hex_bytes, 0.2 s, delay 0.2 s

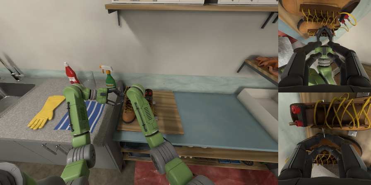R 3 565 532, 7 83 56, -2 56 -83, 1, tips 18 -9 147, 18 9 147, -18 6 147, -18 -5 147. L -112 471 470, 84 45 30, 1 -56 83, 14, tips 19 15 147, 18 -15 147, -18 -15 147, -18 15 147. Base. Camera 723, 0 67 74, 100 -1 0

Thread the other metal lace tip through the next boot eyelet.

7F77F173675C6898B8FFF800800800800800800800800800800800800800800800800800800E36800800800800800800800800800800800800800800800
